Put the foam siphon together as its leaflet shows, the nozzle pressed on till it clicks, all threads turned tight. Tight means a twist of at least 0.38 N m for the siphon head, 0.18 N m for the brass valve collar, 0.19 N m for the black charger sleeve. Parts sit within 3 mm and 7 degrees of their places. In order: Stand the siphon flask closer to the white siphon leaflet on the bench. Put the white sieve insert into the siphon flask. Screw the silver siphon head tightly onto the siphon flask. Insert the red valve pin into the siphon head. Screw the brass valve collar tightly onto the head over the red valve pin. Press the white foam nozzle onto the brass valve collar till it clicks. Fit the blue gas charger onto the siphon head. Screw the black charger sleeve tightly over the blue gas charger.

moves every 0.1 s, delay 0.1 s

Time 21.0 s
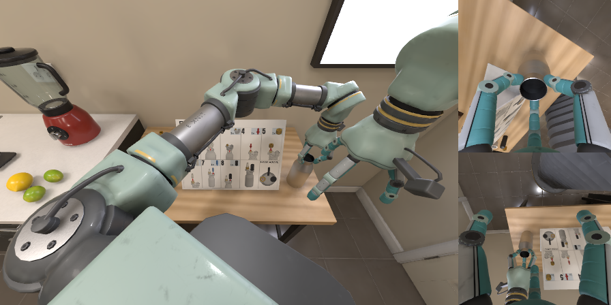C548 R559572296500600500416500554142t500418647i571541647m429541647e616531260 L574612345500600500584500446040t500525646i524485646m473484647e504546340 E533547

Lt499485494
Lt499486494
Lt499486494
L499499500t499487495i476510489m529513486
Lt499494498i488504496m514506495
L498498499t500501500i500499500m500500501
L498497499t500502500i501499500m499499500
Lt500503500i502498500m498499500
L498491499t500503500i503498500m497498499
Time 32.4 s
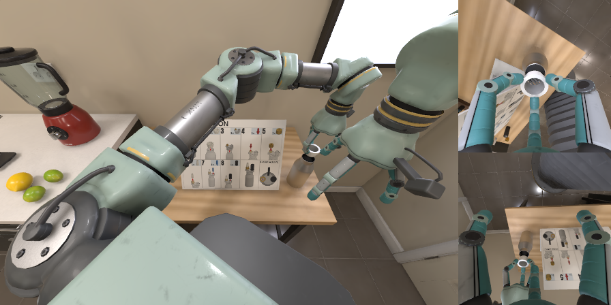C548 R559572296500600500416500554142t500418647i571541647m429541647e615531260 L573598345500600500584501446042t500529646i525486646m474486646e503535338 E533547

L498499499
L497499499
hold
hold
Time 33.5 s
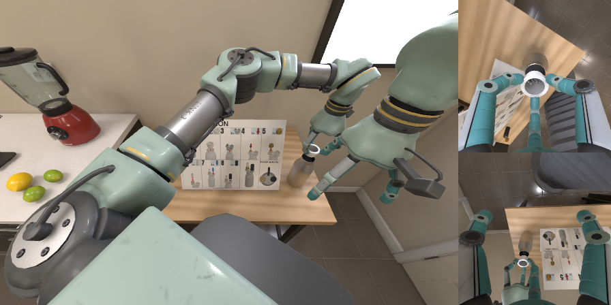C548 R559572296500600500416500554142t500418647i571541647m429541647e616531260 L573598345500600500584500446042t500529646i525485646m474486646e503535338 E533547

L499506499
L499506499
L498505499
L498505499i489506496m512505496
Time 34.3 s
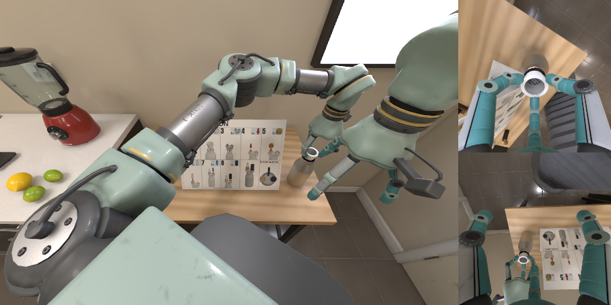C548 R559572296500600500416500554142t500418647i571541647m429541647e616531260 L574603345500600500584500446042t500529646i525486646m474485646e503538339 E533547

L499506499
L499506499
L498505499
L498505499
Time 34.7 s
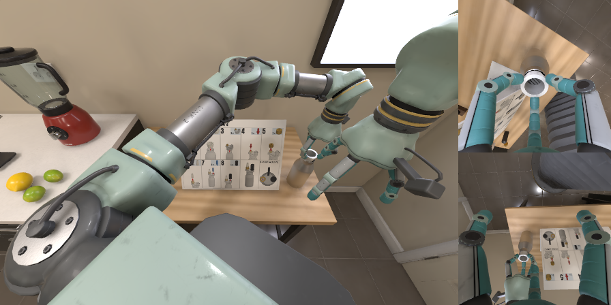C548 R559572296500600500416500554142t500418647i571541647m429541647e615531260 L574605345500600500584500446042t500529646i525486646m474485646e503540339 E533547

L498506499
L499506499
L499506499
L499505499
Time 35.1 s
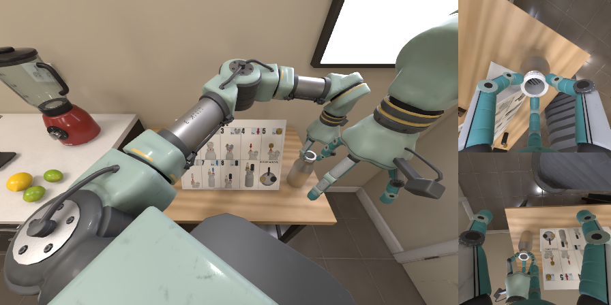C548 R559572296500600500416500554142t500418647i571541647m429541647e616531260 L574608345500600500584500446042t500529646i525486646m474485646e503541339 E533547

hold
hold
hold
R501489499502502502500t500508500i493496500m507496500 L499499499t500496499i494503498m506503498
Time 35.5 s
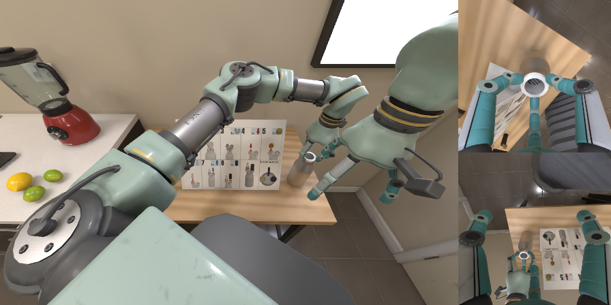C548 R559572296500600500416500554142t500418647i571541647m429541647e616531260 L574609345500600500584500446042t500529646i525486646m474485646e503542339 E533547

R504478500503505504500t500512500i490494500m510494500 L499498499t500500499i499500500m501500500
R514467501506510506500t500511500i490494500m510494500 Lt500502500i501499500m499499500
R524463503507514509500t500503501i496498501m504498501 L499496499t500503500i502499500m498499500
R537466505509517512500t500515503i479488503m521488503 L499488499t500504500i503498500m497498500
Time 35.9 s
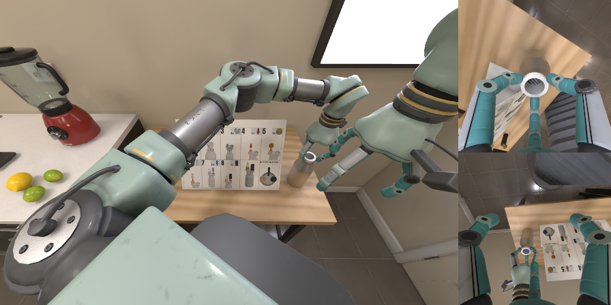C548 R563564297494600505421492561124t500430647i560535647m440535647e619528254 L574608345500600500584500446046t500531646i527484646m473484646e503542339 E533547

R546475507510519515500t500499499i499499499m501499499 L498477499500499500500t500508500i507496500m493496500
R553490510510522518500t500499498 L496460500500495500500t500516500i514492500m486492500
R557506513511524520500t500497498i502501498m498501498 L492446501500489500500t500519501i517490500m483490500
R557525515511528525500t500500499i504503499m496503499 L481436506500482500500
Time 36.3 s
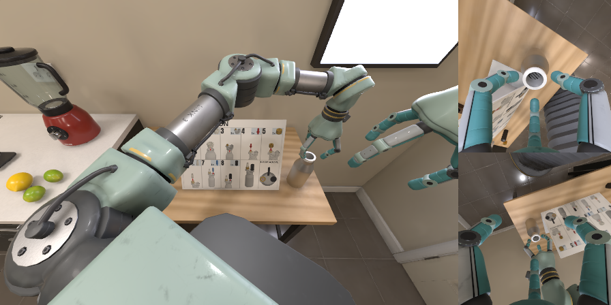C548 R578559301478596519440472575117t500431647i557532647m443532647e628536241 L573599346500600500587500450074t500546646i538478646m461478647e502535339 E533547

R555541516510530529500 L468434510500477500500i508495500
R550554515509532534500 L452440515500472500500t500503500
R544561513507531537500 L440448520500468500500
R539566510506530539500 L429458524499465500500
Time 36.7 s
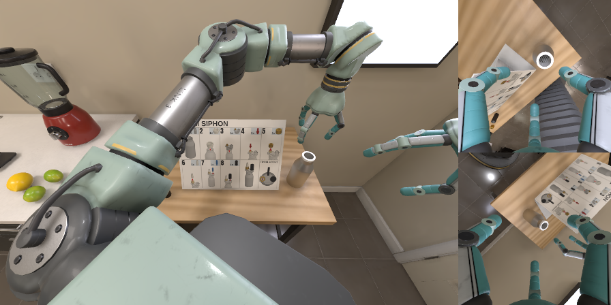C547 R593570309459584536474451583119t500433646i558534647m442534647e636553233 L563580351500600501596500473090t500553647i546473646m454473646e494525341 E533547

R534569509504528541500 L423467526499462500500e432487517
R530573509502526543500 L420475528499460500500
R525576510500523545500 L418482529500457500500
R519578514499520545500 L418487529500456500500
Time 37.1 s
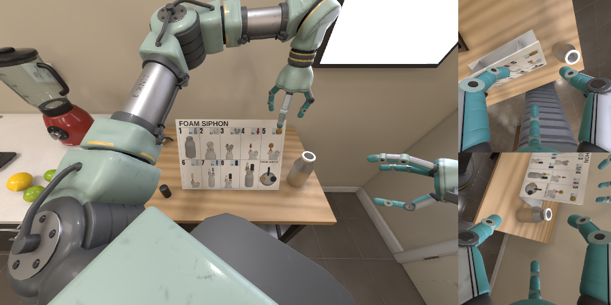C548 R603592310440558554524448582119t500432646i558534647m442534647e633581214 L540571358501600500599499514091t500554647i546473646m454473646e473519345 E533547

R511577519498517544500 L417490529500454500500
R499570526498513541500 L417493529499453500500
R488561531498509537500 L417495529499451500500
R477547535498506533500 L417498530499451501500
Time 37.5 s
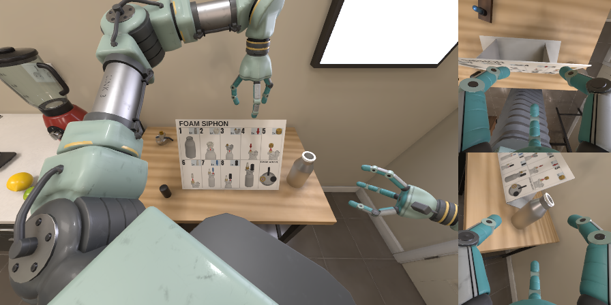C548 R606617319429524566561474575119t500432646i558534647m442534647e621607214 L511568369501600500576499566091t500554647i546473646m454473646e443520347 E533547

R470534537497504528500 L417500530499450501500
R468521535498503523500e466526538 L417504529499450501500
R470512530498502517500e471519533 L418506529500449500500
R476505523499501512500 L419511528500449500500
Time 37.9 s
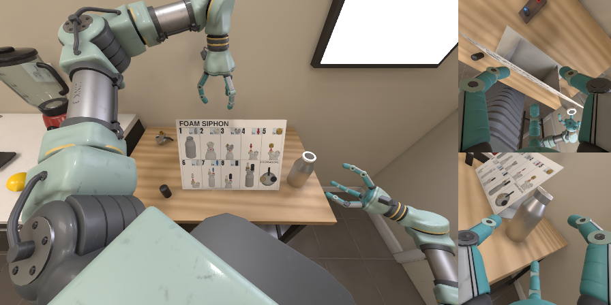C548 R597626330427505568568494573119t500432646i558534647m442534647e610617226 L485569378501600500530500596091t500554647i546473646m454473646e424524343 E533547

R482502516499501508500 L420515528500449501500
R489500509 L422521528500450501500
R495499504500500503500 L423525528500451501500
R499499500500500501500 L425530527500452501500
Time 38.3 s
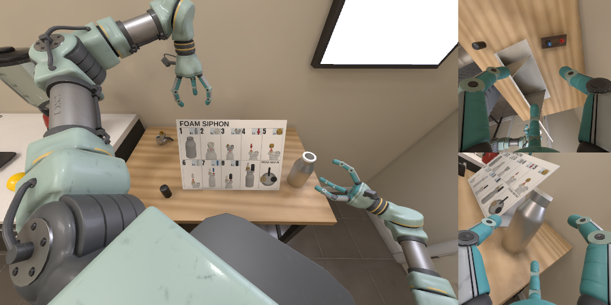C548 R592627334427500569569500573119t500432646i558534647m442534647e607619230 L460575388501600500474500597091t500554647i546473646m454473646e411532339 E533547

R500498499 L426533527500452500500
L428537526500453500500
L429541525500455501500
L431545524500457501500
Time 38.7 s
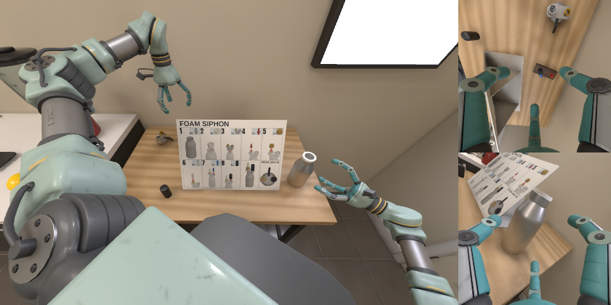C548 R592627334427500568568500573119t500432646i558534647m442534647e607619230 L439585396501600500434501575091t500554647i546473646m454473646e404538336 E533547

L434549523500458501500
L437553522500460501500
L442556521501463501500
L449558518501467501500
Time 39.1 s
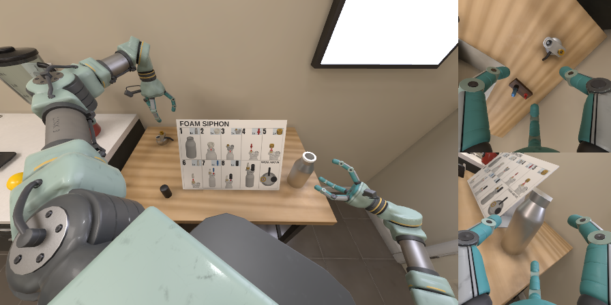C548 R593627334427500568568500573119t500432646i558534647m442534647e607619230 L416604405501600499406501533091t500554647i546473646m454473646e401547336 E533547

L458558514501471500500
L469554510501477500500
L479548506501482500500
L488538503501487501500
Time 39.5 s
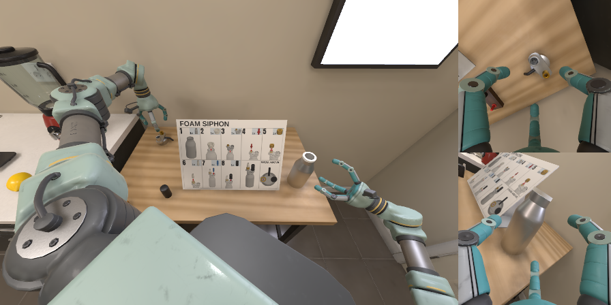C548 R593627334427500568568500573119t500432646i558534647m442534647e607619230 L405620409501600499400501507091t500554647i546473646m454473646e404553338 E533547

L494528500501490501500
L498516499
hold
hold
